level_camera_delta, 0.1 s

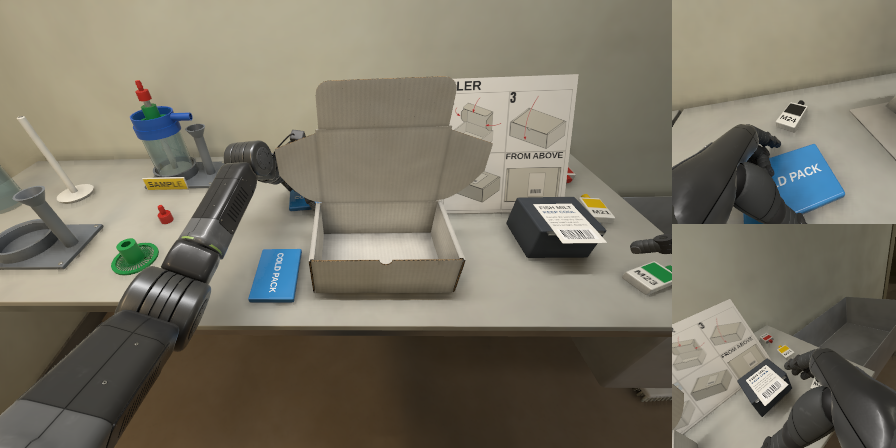R 402 268 284, -41 61 67, 86 0 52, 96, tips 15 -12 123, 21 106 124, 4 106 125, -13 107 122, -28 104 102. L -78 441 643, 51 86 4, 8 0 -100, 72, tips 15 12 123, 15 -106 124, 6 -43 74, -10 -40 66, -21 -39 60. Base. Head 14 31. Camera 468, -3 65 76, 100 4 0

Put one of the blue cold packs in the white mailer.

R500500500t500500500i500500500m500500500r500500500l500500500 L500512500500500500500t500500500i500500500m500499500r500500500l500500500 B500500500 E501500
